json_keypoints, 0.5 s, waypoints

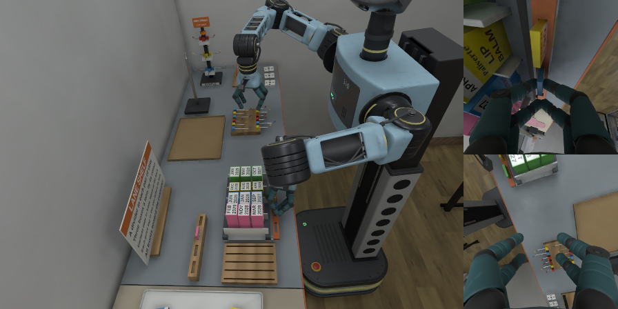R 382 -162 1072, 0 0 -100, 93 -37 0, 49, tips 19 -33 131, 19 32 131, -19 32 131, -19 -33 131. L 339 165 856, 29 47 -83, -96 11 -27, 1, tips 18 8 130, 19 -9 130, -19 -4 130, -19 6 130. Base. Camera 423 694 1656, 5 -72 -70, -99 5 -12
{"right": {"points": [382.3, -162.2, 1192.4, 349.6, -149.3, 1072.5, 413.9, -174.7, 1072.2], "thumb": [18.6, -33.2, 130.7], "index": [18.6, 32.2, 130.5], "middle": [-18.6, 32.3, 130.6], "ring": [-18.6, -32.8, 131.0]}, "left": {"points": [303.9, 107.7, 956.0, 328.7, 165.8, 853.5, 349.0, 163.4, 859.2], "thumb": [18.3, 8.2, 130.0], "index": [18.6, -9.2, 130.2], "middle": [-18.6, -3.6, 129.8], "ring": [-18.6, 5.9, 130.0]}, "base": [0.0, 0.0, 0.000]}

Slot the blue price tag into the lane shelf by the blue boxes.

{"right": {"points": [382.6, -162.4, 1192.2, 349.7, -149.4, 1072.4, 414.5, -174.9, 1072.1], "thumb": [18.6, -33.4, 130.7], "index": [18.6, 32.6, 130.5], "middle": [-18.6, 32.7, 130.7], "ring": [-18.6, -33.4, 131.0]}, "left": {"points": [301.4, 113.4, 947.1, 330.4, 167.3, 843.4, 349.4, 165.1, 849.5], "thumb": [18.5, -13.9, 116.9], "index": [18.6, 25.7, 105.2], "middle": [-18.6, 28.5, 104.4], "ring": [-18.6, -26.8, 105.2]}, "base": [0.2, 0.0, 0.000]}
